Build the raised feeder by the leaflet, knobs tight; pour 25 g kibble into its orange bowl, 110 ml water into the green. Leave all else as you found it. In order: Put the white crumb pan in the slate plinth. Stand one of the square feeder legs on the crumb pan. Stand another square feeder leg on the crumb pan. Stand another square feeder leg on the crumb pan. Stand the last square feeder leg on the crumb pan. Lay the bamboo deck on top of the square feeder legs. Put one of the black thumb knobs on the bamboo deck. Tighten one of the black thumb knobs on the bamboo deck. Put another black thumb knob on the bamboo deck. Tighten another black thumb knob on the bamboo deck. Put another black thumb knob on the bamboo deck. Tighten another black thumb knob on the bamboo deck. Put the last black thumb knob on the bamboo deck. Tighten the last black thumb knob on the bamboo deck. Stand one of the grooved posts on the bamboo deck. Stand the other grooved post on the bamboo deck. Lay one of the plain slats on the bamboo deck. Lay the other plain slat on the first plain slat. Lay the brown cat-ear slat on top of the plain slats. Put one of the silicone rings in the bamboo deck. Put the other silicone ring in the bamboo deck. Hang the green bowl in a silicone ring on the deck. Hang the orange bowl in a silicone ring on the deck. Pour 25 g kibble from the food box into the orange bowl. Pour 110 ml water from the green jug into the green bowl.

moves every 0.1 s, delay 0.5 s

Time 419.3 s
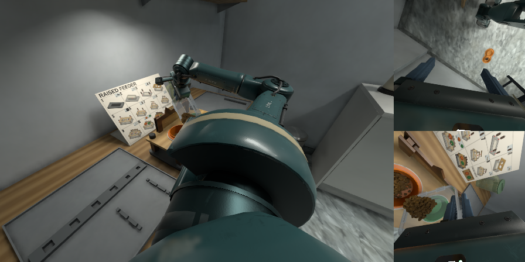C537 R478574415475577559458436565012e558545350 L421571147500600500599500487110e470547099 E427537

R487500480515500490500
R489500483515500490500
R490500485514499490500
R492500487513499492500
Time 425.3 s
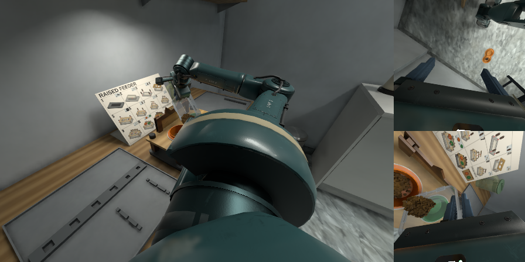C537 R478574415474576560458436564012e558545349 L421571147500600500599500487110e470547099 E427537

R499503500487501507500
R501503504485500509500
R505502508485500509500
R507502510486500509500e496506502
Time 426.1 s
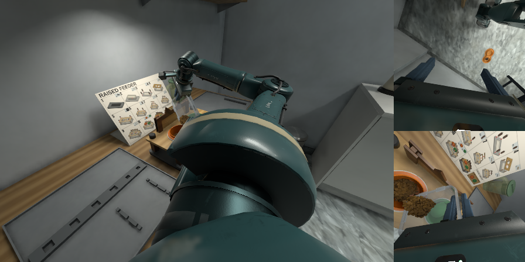C537 R479575417465583543466446577012e557546350 L421571147500600500599500487110e470547099 E427537

R504498507486501509500
R504498506486501509500
R504495505486500509500
R502482503
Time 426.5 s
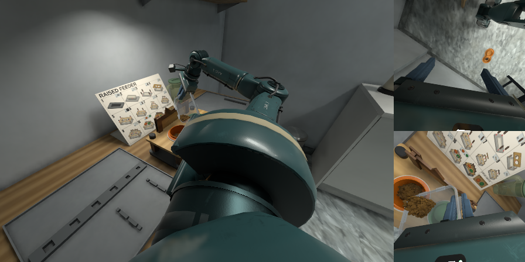C537 R481577421453585525472459587012e555547351 L421572147500600500599500487110e470547099 E427537

R499467501497500502500
R493458497499501500500
R486460494499503501500
R472480487499505503500
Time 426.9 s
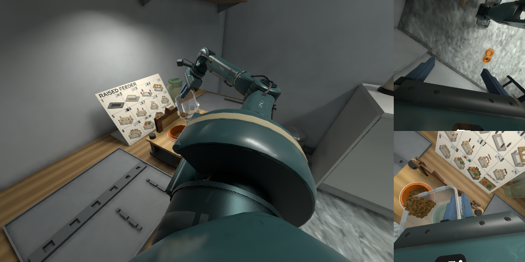C537 R483576424442581508477474594012e550547354 L421572147500600500599500487110e470547099 E427537

R460502481498507504500
R455517478497508504500
R453521477497508505500e501504499
R452523476497508505500
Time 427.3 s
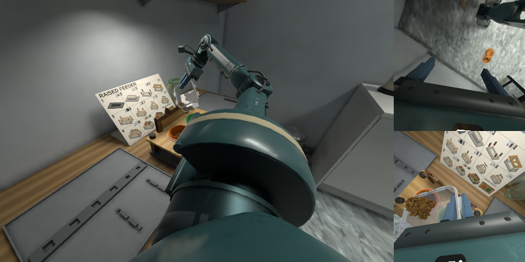C537 R481560423440580506479477595012e545544357 L421572147500600500599500487110e470547099 E427537

R452523476497507505500
R452523476496507505500
R453524477496508505500
R453523477497508505500
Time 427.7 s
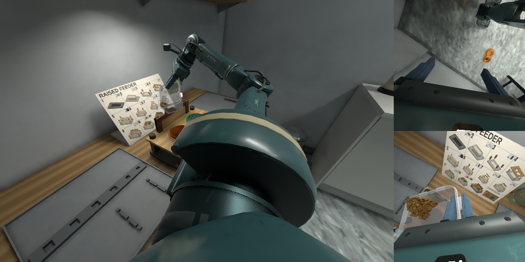C537 R462564414436576511492479597012e546545356 L421571147500600500599500487110e470547099 E427537

R452523476497508505500
R453523476497508504500
R453523476497508504500
R453523477497508505500e467498507
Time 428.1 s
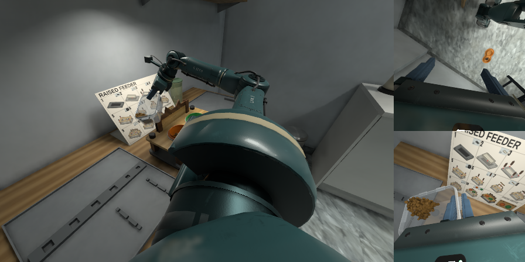C537 R442573404433572514504484599012e543544358 L421571147500600500599500487110e470547099 E427537

R453522477497508505500e464498506
R454523477497508505500e460500505
R454523478497508504500e456503503
R453522477498507505500
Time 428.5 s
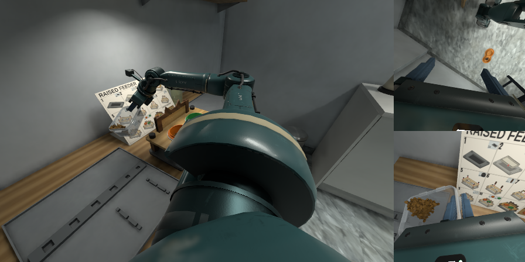C537 R422582395430569520517489598012e532544361 L421571147500600500599500487110e470547099 E427537

R453521477498508505500
R454522478497508505500
R453522478497508505500
R453523478497508504500
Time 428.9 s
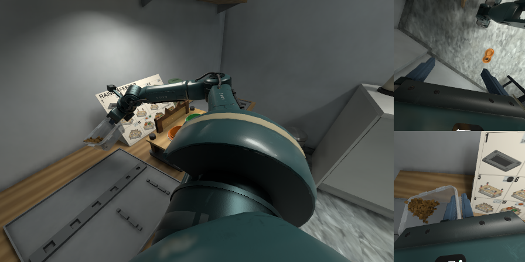C537 R402593385428565525529495596012e515545363 L421572147500600500599500487110e470547099 E427537

R453523477497508504500
R454522477498508505500e452519475
R454522477498508505500
R454521478497508505500
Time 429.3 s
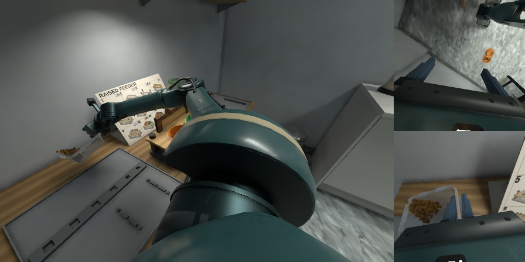C537 R381602376427561531540501592012e495550360 L421572147500600500599500487110e470547099 E427537

R456522480497507504500
R470524486499505503500
R488523494500503502500
R498515499
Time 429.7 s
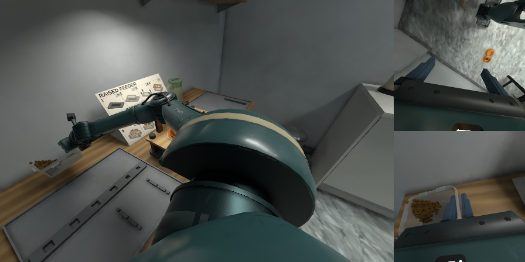C537 R361611366427558537550508586012e474558349 L421572147500600500599500487110e470547099 E427537

hold
hold
R500500501
hold
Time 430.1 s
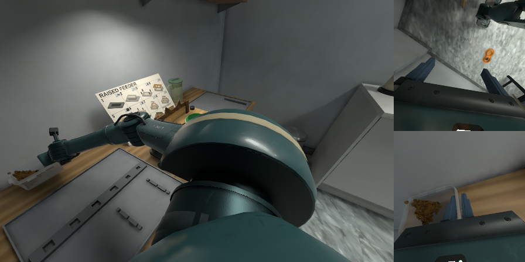C537 R349621360428556541556513582012e460567335 L421572147500600500599500487110e470547099 E427537

hold
hold
hold
hold
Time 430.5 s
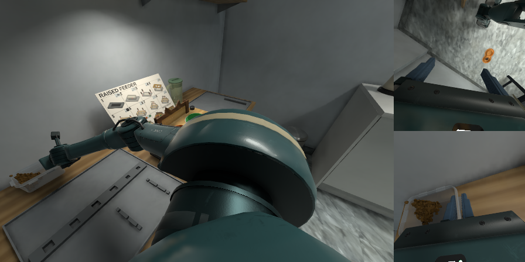C537 R348623360428556541556513582012e459567334 L421572147500600500599500487110e470547099 E427537

hold
R500501499
R500503498499499501500
R500505498
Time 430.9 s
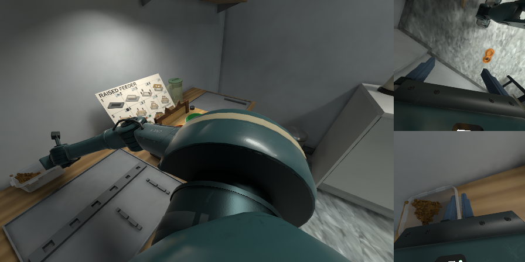C537 R348623360428556541556513582012e459567334 L421572147500600500599500487110e470547099 E427537

R500505500
R500505500
R500505500
R500505500
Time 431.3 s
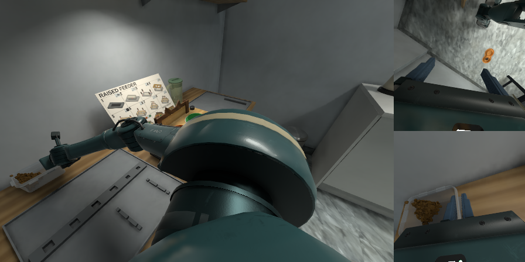C537 R348623359427555540556513582012e459568334 L421572147500600500599500487110e470547099 E427537

R500505500
R500500500
hold
hold
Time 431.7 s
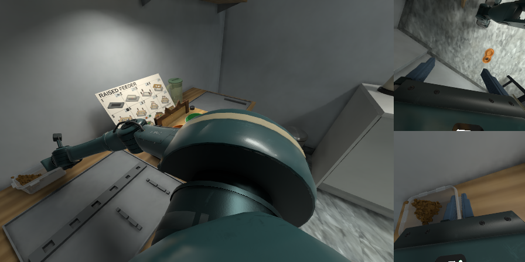C537 R348626359427555540555514582012e459569333 L421572147500600500599500487110e470547099 E427537

hold
hold
hold
R500500500500500500524 L499500499
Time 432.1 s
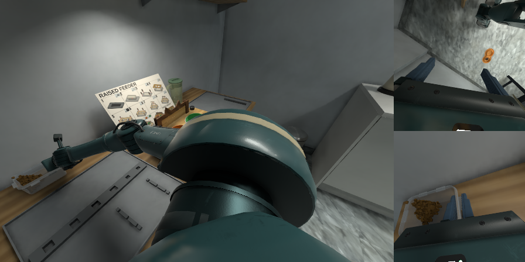C537 R348626359427556540555514582012e459569333 L421572147500600500599500487110e470547099 E427537

R500498500 L498501497
R501485500
R504471500500500499500
R520468498498500496500
R538474495496500493540
R549479495495500491540
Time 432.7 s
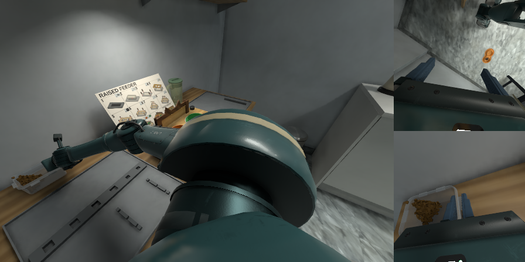C537 R348626359427556540556514582021e459569333 L421572147500600500599500487110e470547099 E427537

R554481494495500489540e540477532
R554483494494500489540e537478526
R555484494494500489540e538481522
R555484493494500489534e538483518
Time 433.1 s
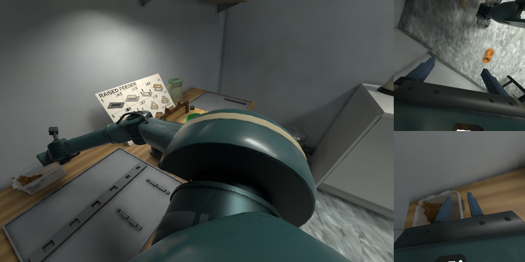C537 R354615359429559539556513582040e468562344 L421572147500600500599500487110e470547099 E427537

R554484493494500489500
R554483493494501489500
R555483493494501489500
R555482493494500489500
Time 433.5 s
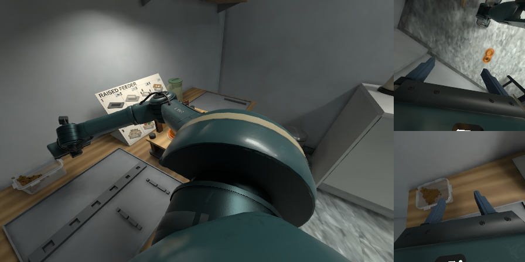C537 R377606356438571534558511581076e485553356 L421572147500600500599500487110e470547099 E427537

R555482494493500489500
R555483494493500489500
R555482493494500489500
R554482493494500489500
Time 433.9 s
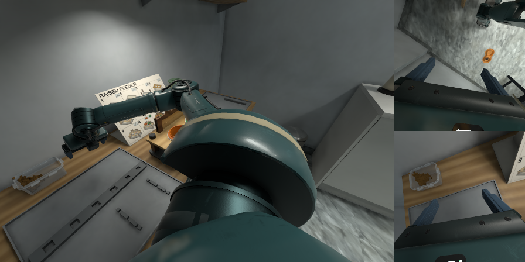C537 R400599353450582528559509580106e501548361 L421572147500600500599500487110e470547099 E427537

R554482493494501489500
R555482493494501488500
R556481493494500488500
R556480493494500489500
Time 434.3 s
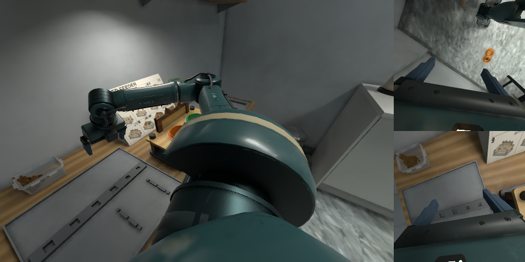C537 R423591350463591520560507580106e517544363 L421572147500600500599500487110e470547099 E427537

R554481493494500489500
R554481494494500489500e529504491
R553481494494501489500e527508490 Le501498501
R544484494495501491500
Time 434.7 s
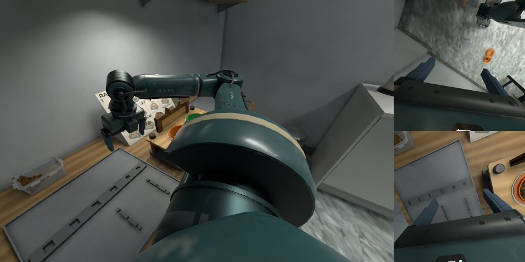C537 R447584347478597513561503579106e532543361 L421572147500600500599500487110e470547099 E427537

R532488496496500493500
R517494498
hold
R500500500499500499500
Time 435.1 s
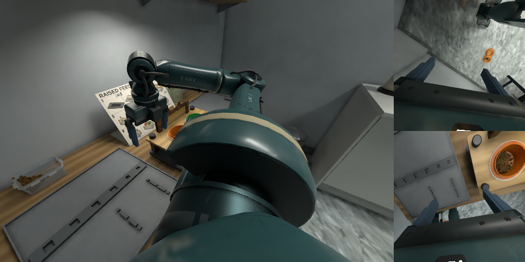C537 R470575344492600505561501579106e546544356 L421572147500600500599500487110e470546099 E427537

hold
hold
B500499500
B499498501
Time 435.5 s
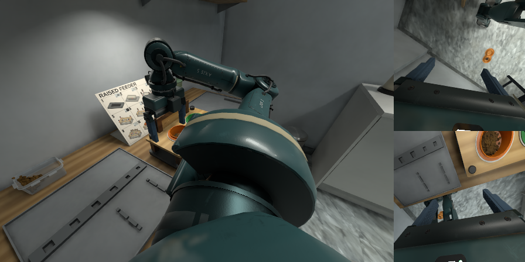C537 R482571342500600501561499579106e550545354 L421572147500600500599500487110e471546099 E427537

B498496501
B497494501
B496493502
B495491503
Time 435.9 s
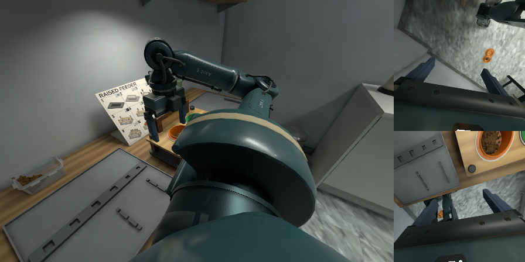C537 R481571342500600500561499579106e550545355 L421572147500600500599500487110e471546099 E427537

B494490503
B494488503
B493486503
B492484504
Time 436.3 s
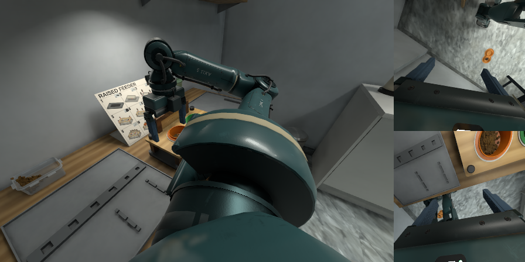C537 R481571342501600500561499579106e550545355 L421572147500600500599500487110e471546099 E427537

B491483504
R501500500 B491482505
B490481505
B489479506
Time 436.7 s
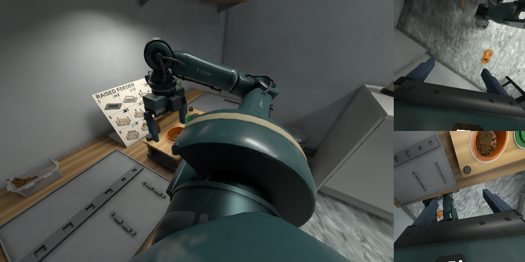C537 R481571342500600500561499579106e550545355 L421572147500600500599500487110e471546100 E427537

B488477506
B488476506
B487475506
B486474507
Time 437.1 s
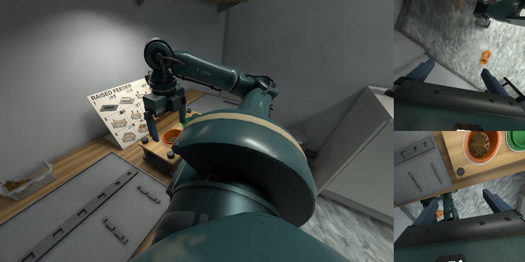C537 R482571342501600500561499579106e550545355 L421572147500600500599500487110e472546100 E427537

B486472508
B485471508
B484469508
B484468508
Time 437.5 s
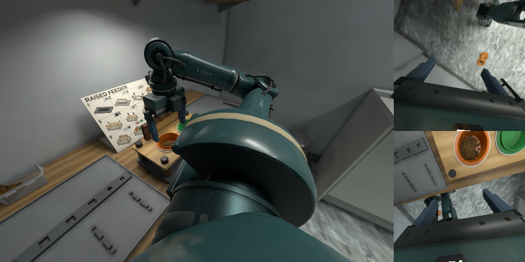C537 R482571342500600500561499579106e550545356 L421572147500600500599500487110e472546100 E427537

B484467508
B483466509
B482466509
B482465509
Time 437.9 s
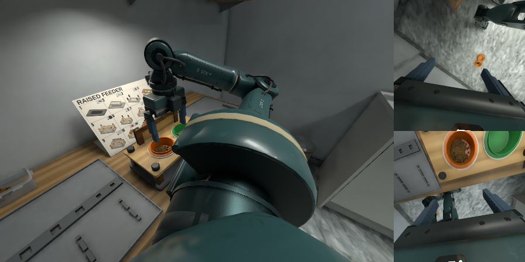C537 R482571342501600500561499579106e551545356 L421572147500600500599500487110e473546100 E427537

B482464509
B481462510
B480462510
B480461510
